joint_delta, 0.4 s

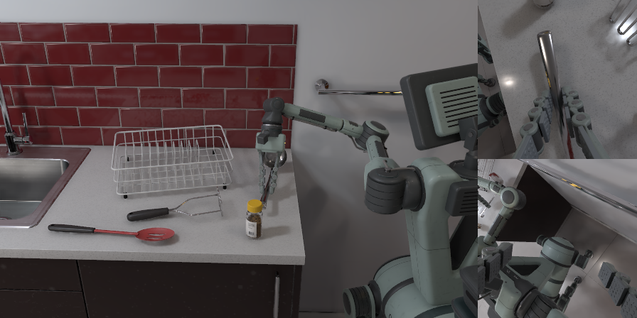R joints 150 66 -90 92 -35 112 -133, 346 -270 357, 14 52 -84, 17 -85 -50, 116. L joints 87 -21 68 112 60 100 63, 323 461 41, -40 14 -90, 32 95 0, 15. Torso joints 293. Camera -880 730 765, 88 -13 -45, -15 -99 0

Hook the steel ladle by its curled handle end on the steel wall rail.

R500501500501500500500500 L524504491489477508495485
